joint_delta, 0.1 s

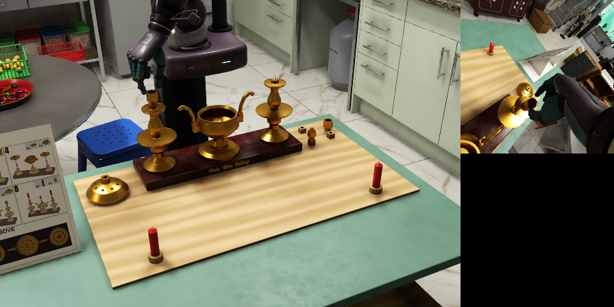R joints -24 12 -52 118 -29 28 63, 425 -228 275, 0 0 -100, 42 -91 0, 19, tips 15 23 125, 15 71 126, 6 44 74, -10 40 66, -21 39 59. Torso joints 728. Base. Camera 1680 -517 809, -80 32 -50, 38 92 -3

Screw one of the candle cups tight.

R576463556516547443329501t500500500i500500500m500500500r500500500l501500500 B500500500
